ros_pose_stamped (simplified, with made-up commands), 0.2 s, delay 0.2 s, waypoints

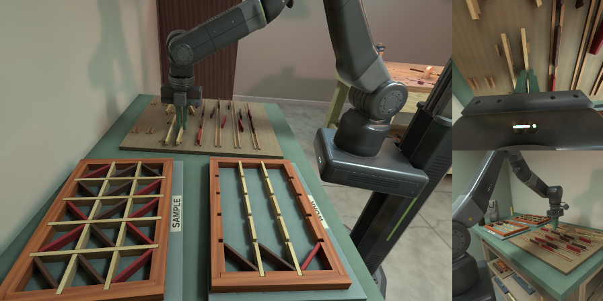R 627 164 33, 0 0 -100, -98 -21 0, 5. Camera 388 796 368, 13 -84 -53, -98 -20 8
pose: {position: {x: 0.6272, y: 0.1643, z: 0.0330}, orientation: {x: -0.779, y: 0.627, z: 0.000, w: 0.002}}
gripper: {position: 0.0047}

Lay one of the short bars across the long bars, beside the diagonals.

pose: {position: {x: 0.6154, y: 0.1721, z: 0.0630}, orientation: {x: -0.775, y: 0.631, z: 0.000, w: 0.001}}
gripper: {position: 0.0000}
